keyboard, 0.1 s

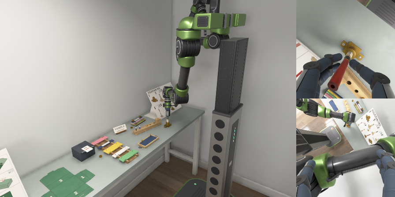R 399 94 1716, -12 99 0, -39 -5 92, 126, tips 0 -75 146, 12 74 147, -12 74 147. L 155 802 1705, 3 97 25, -13 25 -96, 14, tips 0 16 146, 12 -16 147, -12 -15 146. Base. Camera 1723, -1 35 94, 100 3 0

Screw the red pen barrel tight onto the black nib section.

L> d1 q11 x1
